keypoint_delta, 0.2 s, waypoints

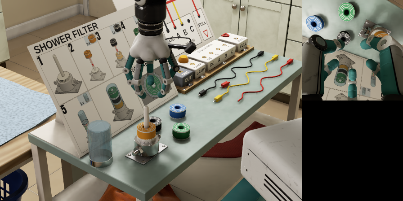R -4 586 1125, 0 100 0, -93 0 -36, 59, tips 0 -37 147, 36 -12 146, 22 30 147, -22 30 147, -36 -12 146. Camera 730, 0 49 87, 100 1 0

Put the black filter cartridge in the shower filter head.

R503537522502501494497501508t500500500i500500500m501500500r500500500l499500500
